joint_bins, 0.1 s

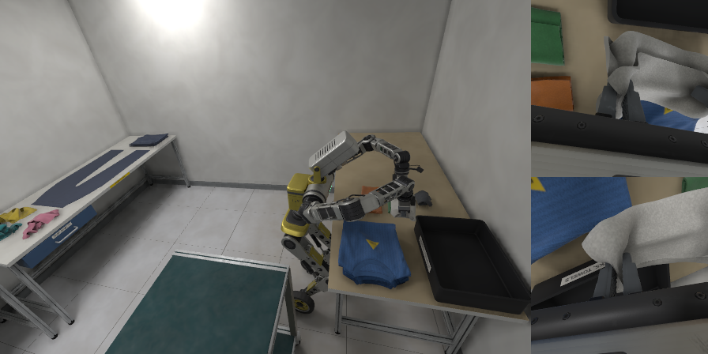R joints 129 28 -114 87 -53 75 50, 483 -82 1026, 13 22 -97, -3 98 22, 10. L joints 120 29 -99 88 -64 82 59, 479 69 1027, 14 -22 -96, -1 -97 22, 9. Torso joints 299. Base. Camera 328 -1159 1913, -40 75 -54, 91 39 -13

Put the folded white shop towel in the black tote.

127 128 127 126 126 128 125 10 127 125 128 125 126 127 128 7 128 128 128 128
